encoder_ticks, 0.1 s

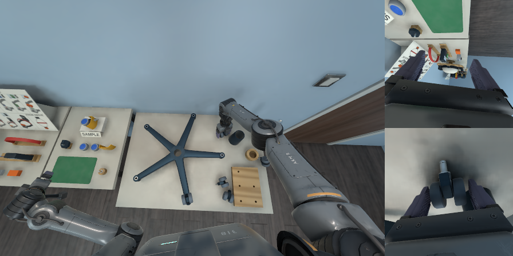R joints 58 14 -101 29 -69 1 -86, 480 -273 24, -25 -6 -97, 25 -97 0, 78. L joints -4 -1 61 115 -6 -67 7, 286 691 267, 35 61 -71, -87 50 0, 94. Torso joints 548. Base. Head -8 69. Camera 215 -8 915, 36 -5 -93, -14 -99 0
2710,2202,897,2376,1264,2062,1067,78,2004,2037,2741,3352,1974,1287,2132,94,548,0,0,2048,1956,2830

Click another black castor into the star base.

2707,2194,892,2361,1270,2066,1062,78,2004,2037,2741,3352,1974,1287,2132,94,548,0,0,2048,1957,2829
